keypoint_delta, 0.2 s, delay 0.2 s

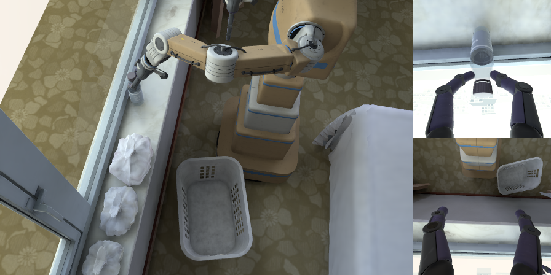R 143 1100 1032, 0 100 0, -16 0 -99, 126, tips 0 -74 146, 0 74 147. L -231 1177 801, -49 87 9, -18 0 -98, 29, tips 0 23 145, 0 -22 146. Camera 2261, 4 90 43, 100 -4 0

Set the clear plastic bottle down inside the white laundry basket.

R500500500500500500500500500 L506490499503500514498499485t500485495i500521492
